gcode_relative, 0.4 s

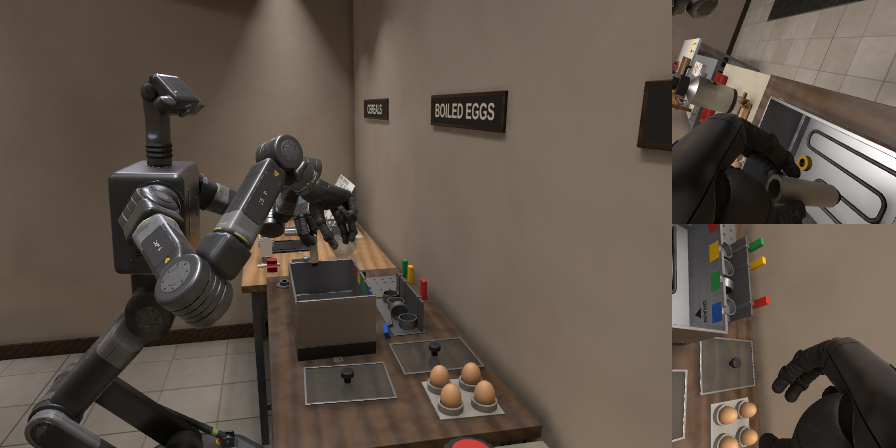R 431 -318 1092, 31 -29 -91, 68 73 -1, 37, tips 15 21 124, 24 73 126, 7 73 125, -10 40 66, -21 39 60. L 399 33 994, 27 -13 -95, 43 90 0, 17, tips 15 -29 124, 24 -61 126, 6 -61 125, -10 -42 56, -22 -42 51. Base. Camera 289 -1274 1368, 13 96 -24, 99 -14 -2

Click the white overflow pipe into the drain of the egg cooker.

T1 G91 G1 X0.2 Y-0.4 Z-0.2 A0.0 B0.0 C0.0 S36.4
T2 G91 G1 X19.6 Y-79.5 Z-47.5 A0.2 B-0.1 C-6.4 S2.3
